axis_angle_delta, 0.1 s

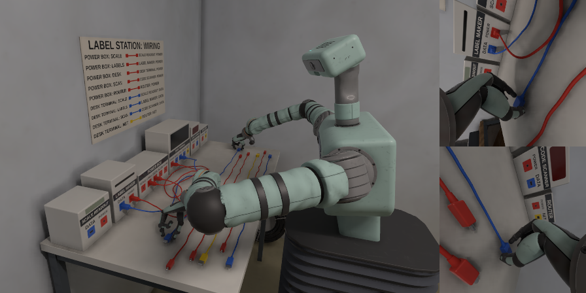R 511 -648 16, -1 -44 -90, 100 -3 0, 14, tips 13 20 105, 13 58 106, 5 36 62. L 539 192 15, 1 44 -90, -100 3 0, 14, tips 12 -21 104, 13 -58 105, 6 -37 62. Base. Camera 200 859 574, 25 -91 -34, -96 -28 4

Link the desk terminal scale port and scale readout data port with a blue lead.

right position: -0.1 0.0 -0.3; rotation: -0.69 -0.72 -0.05 0.1; gripper: 1.4; thumb: 0.1 0.0 0.0; index: 0.0 0.0 0.0; middle: 0.0 0.0 0.0
left position: 0.0 0.0 -0.3; rotation: -0.87 -0.38 -0.32 0.1; thumb: 0.0 0.0 0.0; index: 0.0 0.0 0.0; middle: 0.0 0.0 0.0
base: 0.0 0.0 0.0
